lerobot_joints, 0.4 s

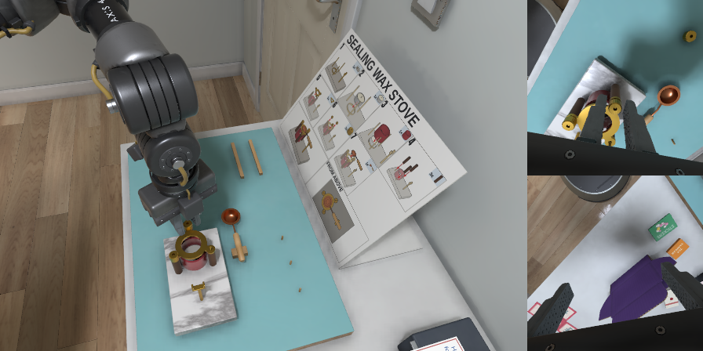R joints 148 12 -128 111 -48 45 -152, 451 -124 362, 0 0 -100, 36 93 0, 110. L joints 106 53 -117 123 -73 1 101, 429 354 112, 0 0 -100, 83 56 0, 22. Torso joints 720. Base. Camera 512 15 663, 9 62 -78, 100 -9 4
{"right_j1.pos": 148.0, "right_j2.pos": 12.3, "right_j3.pos": -128.0, "right_j4.pos": 111.3, "right_j5.pos": -48.5, "right_j6.pos": 44.7, "right_j7.pos": -152.4, "right_grip.pos": 100, "left_j1.pos": 106.5, "left_j2.pos": 53.4, "left_j3.pos": -116.7, "left_j4.pos": 123.0, "left_j5.pos": -73.5, "left_j6.pos": 0.9, "left_j7.pos": 101.5, "left_grip.pos": 20, "t1.pos": 720.2, "forward.pos": 0.0, "left.pos": 0.0, "turn_left.pos": 0.0}

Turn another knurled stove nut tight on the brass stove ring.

{"right_j1.pos": 148.0, "right_j2.pos": 12.3, "right_j3.pos": -128.0, "right_j4.pos": 111.2, "right_j5.pos": -48.5, "right_j6.pos": 44.7, "right_j7.pos": -152.4, "right_grip.pos": 100, "left_j1.pos": 106.2, "left_j2.pos": 53.2, "left_j3.pos": -116.2, "left_j4.pos": 122.7, "left_j5.pos": -73.9, "left_j6.pos": 1.2, "left_j7.pos": 152.2, "left_grip.pos": 20, "t1.pos": 719.9, "forward.pos": -0.1, "left.pos": 0.0, "turn_left.pos": 0.0}
